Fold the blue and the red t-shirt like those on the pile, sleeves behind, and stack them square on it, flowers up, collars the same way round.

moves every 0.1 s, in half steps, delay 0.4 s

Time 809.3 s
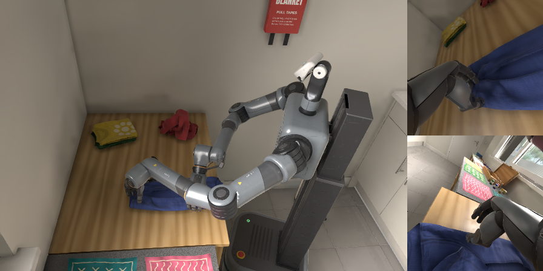C540 R513774464502599485477486404038t517520623i526574624m506574624r485574621e560730573 L445773471502599486543486411038t517480624i526426624m506426625r485426621e529705414

R498488501 L502488499
hold
hold
hold
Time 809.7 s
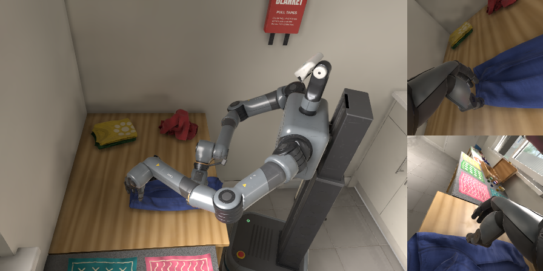C540 R513767463501600491472491404038t517520623i526574624m506574624r485574621e557727572 L446766469501600491546491411038t517480624i526426624m506426625r485426621e532702408

R491500509502504499500t500501500r500498500 L500500500502496499500t500498500r500502500
R479500516502508499500t500506499i500497500m500499500 L501500497502490499500t500493499i500502500m500502500
R466500526502514499500t500502500i500499500m500498500 L500500496501484502500t500498500i500501501
R456500533502518499500t500504500i500498500m500499500 L499500494501478502500t500496499i500501500
R447498542502522499500t501510498i500495499m500497499 L501500493503474501500t500502500i500501500m500501500
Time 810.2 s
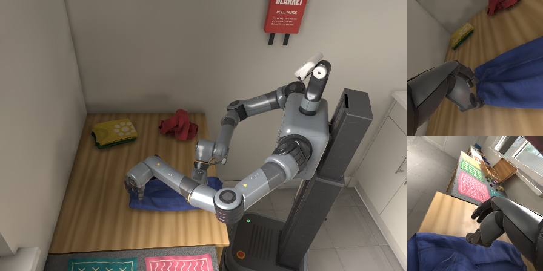C540 R513766463501600491472492404038t517520623i526574624m506574624r485574621e557726571 L447765469501600491546492412038t517480624i526426624m506426625r485426621e532701408

R440498547502524499500t500501500i500499500m500499500 L503500492503472501500
R435500549504526500500t500496500 L503498492503470503500i500501500
R436498547504526500500i500502501 L501498493503468503500
R436496549504524498500t500496501e493484508 L500500491501468502500
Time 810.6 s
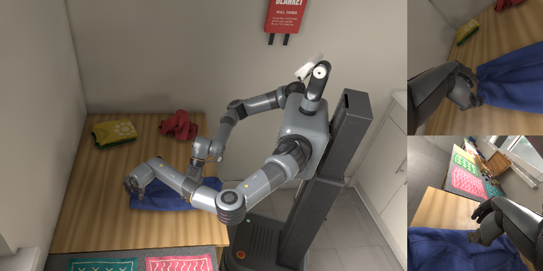C540 R506766468501600493463493407033t517523623i526572624m506572624r485572621e557725573 L447765468501600492556493417033t517476623i526427625m506427625r485428621e534700406

R436498549504524498500e492484506 L501500493501470502500e509492491
R435498549503526501500e494488501 L500500491503470503500
R436498549503526501500 L501498493503470503500
R436498549504526500500 L503498492503470501500
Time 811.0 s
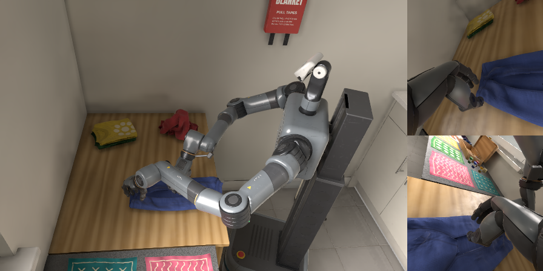C540 R492765478500600495446496416032t517523623i526571624m506571624r485572621e556724575 L447765466501600495573496432033t517478623i526428625m506428625r485428621e537699402

R437500546504524500500 L502500490503470501500
R442500542503522501500 L500500491503472501500
R450498536502520499500 L502500495501476502500
R463498530502516499500 L501498497501482502500
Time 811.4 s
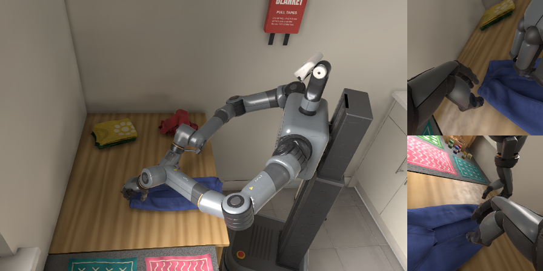C540 R477765489500600497431497428033t517522624i526572625m506571624r485572621e555721575 L447765464501600497587498451033t517478623i526428625m506428625r485428621e539699400

R476500520503510501500 L501500497501488502500
R489500509 L502500499500494500500
L502500499
hold
